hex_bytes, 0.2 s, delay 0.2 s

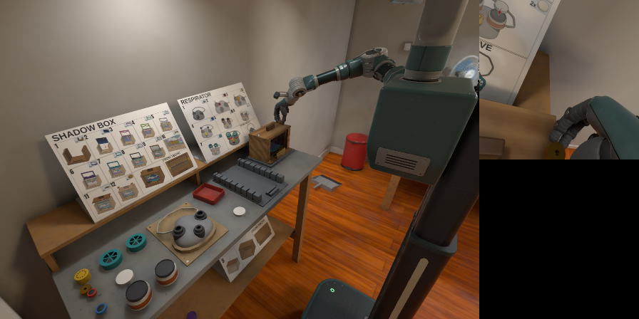R 203 441 1170, 0 100 0, -41 0 91, 24, tips 15 27 124, 24 66 125, 7 66 125, -10 41 63, -22 39 57. Base. Camera 1447, -2 50 87, 100 4 0

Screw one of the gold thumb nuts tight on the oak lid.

8097F580580480D786F5780488D7C67F47B77E77F97C07DD8007F87E180B7FE7DD800800800
